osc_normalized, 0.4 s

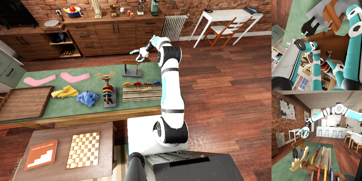R 805 71 239, 10 56 -82, -98 19 1, 5, tips 0 -11 146, 90 -29 144, 6 8 146, -6 8 146, -89 -29 145. Camera 43 179 896, 51 -6 -86, -11 -99 0

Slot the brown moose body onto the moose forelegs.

[0.028, 0.005, -0.063, -0.001, -0.013, 0.000, 0.91, 0.000, 0.000, 0.000, 0.000, 0.000, 0.000, 0.000, 0.000, 0.000, 0.000, 0.000, 0.000, 0.000, 0.000, 0.000]
